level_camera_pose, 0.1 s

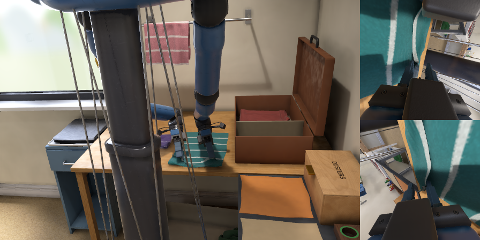R 94 719 1265, 14 65 -75, 11 74 67, 32. L -55 719 1289, 7 66 -75, -11 -74 -66, 32. Base. Camera 1516, -3 38 92, 100 8 0
R524680566514565425511574567032 L486680572507566425489426434032 B500500500

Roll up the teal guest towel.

R524679570514569429512570570032 L486679576507570429489430430032
